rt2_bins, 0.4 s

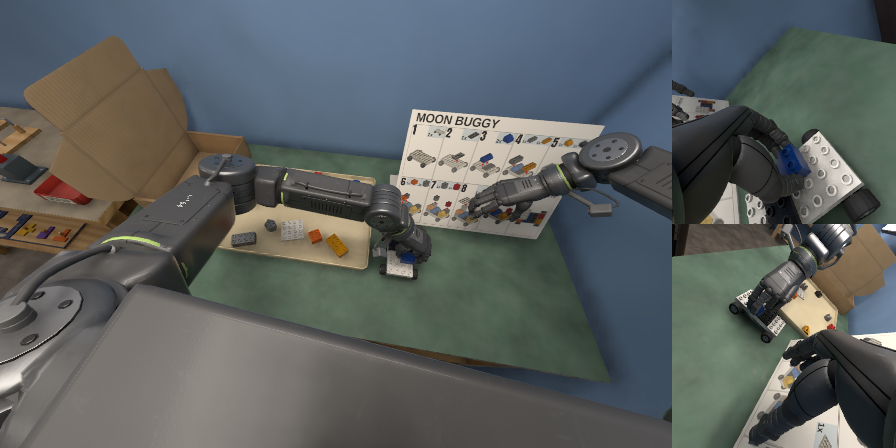R 488 -282 130, 0 0 -100, -11 99 0, 80, tips 13 -7 104, 18 85 106, 3 85 106, -11 86 102, -23 83 88. L 375 -113 48, 1 0 -100, -4 100 0, 25, tips 12 -19 104, 18 -57 105, 4 -56 104, -9 -36 47, -18 -35 42. Camera 117 15 577, 50 12 -86, 23 -97 0

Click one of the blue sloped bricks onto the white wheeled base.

0 128 128 128 128 128 128 2 128 128 128 128 128 128 128 128 128 128 128 128 128 128 128 128 128 133 129 128 127 223 128 128 128 128 128 128 128 128 128 128 128 128 128 128 128
